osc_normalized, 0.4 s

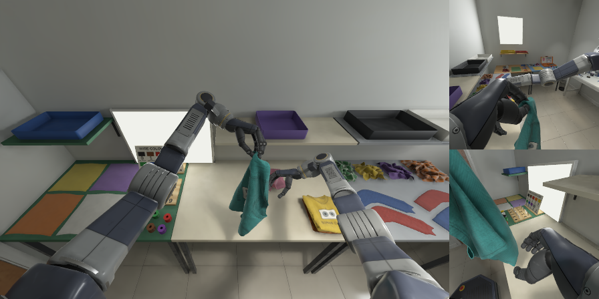R 556 -220 1051, -49 45 -75, 67 75 1, 44, tips 15 18 124, 21 77 125, 4 77 125, -12 78 122, -27 80 109. L 504 -94 1313, -65 -25 -72, -9 96 -26, 0, tips 16 -47 121, 21 -61 126, 4 -58 124, -12 -54 122, -28 -57 109. Base. Head 0 40. Camera 121 -1 1662, 76 0 -64, 0 -100 0

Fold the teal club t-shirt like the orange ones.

[-0.004, 0.228, -0.020, -0.091, -0.108, 0.142, 0.02, 0.000, 0.000, 0.000, 0.000, 0.000, 0.000, 0.000, 0.000, 0.000, 0.000, 0.000, 0.000, 0.000, 0.000, 0.000, -0.003, -0.002, 0.000, 0.000, 0.000, 0.000, 1.00, 0.000, 0.000, 0.000, 0.000, 0.000, 0.000, 0.000, 0.000, 0.000, 0.000, 0.000, 0.000, 0.000, 0.000, 0.000, 0.000, 0.000, 0.000, 0.000, 0.000]
